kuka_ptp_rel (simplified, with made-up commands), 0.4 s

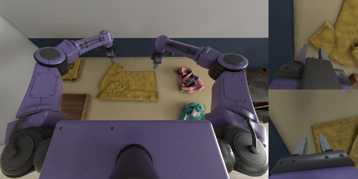R joints 88 30 75 74 -61 -89 -21, 591 -170 893, 0 0 -100, -100 1 0, 42. L joints 92 19 63 54 -54 -78 -36, 661 178 890, 10 0 -100, -100 0 -10, 42. Torso joints 788. Base. Head 0 66. Camera 111 0 1481, 41 0 -91, 0 -100 0

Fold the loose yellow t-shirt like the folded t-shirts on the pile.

R: PTP_REL {A1 -1.86, A2 1.46, A3 -2.23, A4 3.68, A5 -3.70, A6 4.63, A7 0.95}
L: PTP_REL {A1 -5.11, A2 -4.94, A3 0.52, A4 -10.51, A5 3.80, A6 -2.72, A7 -4.50}
